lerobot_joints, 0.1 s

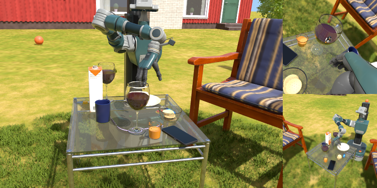R joints 126 34 -126 89 -86 85 -60, 607 -194 634, 5 23 -97, 31 -93 -20, 91, tips 15 -6 125, 21 100 126, 4 100 126, -12 100 122, -27 97 106. Torso joints 236. Camera 1650 -708 973, -86 38 -33, 39 92 3
{"j1.pos": 125.7, "j2.pos": 34.3, "j3.pos": -125.5, "j4.pos": 88.6, "j5.pos": -85.9, "j6.pos": 84.8, "j7.pos": -59.6, "grip.pos": 95, "thumb_x.pos": 15.1, "thumb_y.pos": -6.3, "thumb_z.pos": 124.5, "index_x.pos": 21.2, "index_y.pos": 99.6, "index_z.pos": 125.7, "middle_x.pos": 4.0, "middle_y.pos": 99.9, "middle_z.pos": 125.6, "ring_x.pos": -12.4, "ring_y.pos": 100.2, "ring_z.pos": 122.0, "little_x.pos": -27.2, "little_y.pos": 97.4, "little_z.pos": 105.9, "t1.pos": 235.9}

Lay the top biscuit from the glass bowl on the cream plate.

{"j1.pos": 119.3, "j2.pos": 21.4, "j3.pos": -126.4, "j4.pos": 77.2, "j5.pos": -84.3, "j6.pos": 89.4, "j7.pos": -54.3, "grip.pos": 95, "thumb_x.pos": 15.1, "thumb_y.pos": -6.4, "thumb_z.pos": 124.5, "index_x.pos": 20.9, "index_y.pos": 100.2, "index_z.pos": 125.6, "middle_x.pos": 4.1, "middle_y.pos": 100.7, "middle_z.pos": 125.5, "ring_x.pos": -12.4, "ring_y.pos": 100.1, "ring_z.pos": 122.0, "little_x.pos": -27.9, "little_y.pos": 100.1, "little_z.pos": 104.4, "t1.pos": 235.5}
